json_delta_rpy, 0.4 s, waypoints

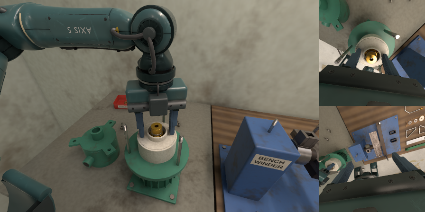R 423 -201 381, 0 0 -100, 0 -100 0, 110. L 332 124 186, 0 0 -100, 47 -88 0, 60. Base. Head 21 34. Camera 112 32 419, 77 30 -57, 36 -93 0

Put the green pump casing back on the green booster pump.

{"right": {"position": {"x": 0.0, "y": 0.0, "z": 0.2}}, "left": {"position": {"x": -0.3, "y": 4.2, "z": 39.2}, "rotation": {"roll": -0.1, "pitch": -0.1, "yaw": 0.0}, "grip": 0.59}, "base": {"forward": 0.1, "left": 0.2, "turn_left": 0.0}}
